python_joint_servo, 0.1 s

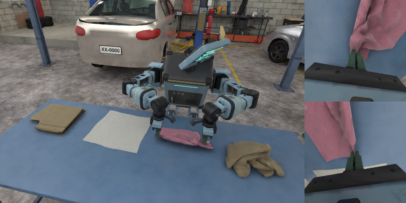R joints 132 23 -91 77 -84 94 -36, 603 -125 874, 0 0 -100, 100 1 0, 3. L joints 134 25 -94 77 99 -93 -37, 604 140 878, -1 0 -100, -100 -1 1, 3. Torso joints 286. Base. Camera 1420 2 1588, -84 -17 -51, -21 98 2
right.servo_j([2.299, 0.404, -1.581, 1.346, -1.468, 1.635, -0.631])
right.gripper.move(0.003)
left.servo_j([2.336, 0.432, -1.632, 1.345, 1.720, -1.616, -0.652])
left.gripper.move(0.003)
torso.move(0.286)
base.move(0.000, 0.000, 0.000)

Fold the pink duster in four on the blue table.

right.servo_j([2.335, 0.407, -1.560, 1.352, -1.442, 1.679, -0.623])
right.gripper.move(0.000)
left.servo_j([2.370, 0.450, -1.607, 1.377, 1.743, -1.660, -0.633])
left.gripper.move(0.000)
